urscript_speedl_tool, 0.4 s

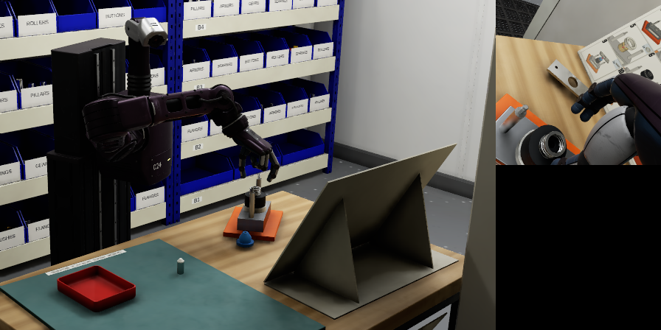R 46 628 1836, 0 100 0, 99 0 -16, 50, tips 12 8 105, 20 70 105, 5 70 106, -8 34 55, -18 33 50. Base. Camera 759, 1 31 95, 100 -4 0

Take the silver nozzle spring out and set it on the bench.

speedl(in_tool([0.001, -0.003, 0.062, 0.00, 0.00, 0.00]), a=5)
rq_move(129)
set_thumb([0.003, 0.010, 0.000])
set_index([0.001, -0.017, -0.002])
set_middle([0.000, -0.012, 0.000])
set_ring([0.000, 0.000, 0.000])
set_little([0.000, 0.000, 0.000])
set_base([0.000, 0.000, 0.000])
